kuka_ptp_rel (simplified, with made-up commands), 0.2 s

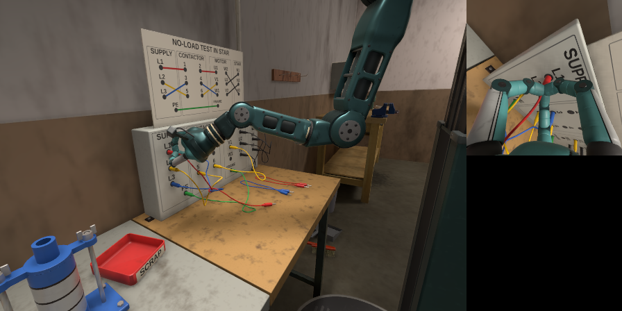R joints -34 7 100 9 -52 71, 562 247 215, 94 -1 -34, 16 -87 46, 0, tips 0 -7 134, 4 3 135, -6 4 135. Torso joints 744. Base. Camera 48 667 381, 55 -79 -27, -82 -57 -4

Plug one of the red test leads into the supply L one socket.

PTP_REL {A1 0.04, A2 0.26, A3 -0.34, A4 0.06, A5 0.03, A6 -0.04}
GRIP(13.6)
SET_index({index_x -0.4, index_y -0.4, index_z -1.0})
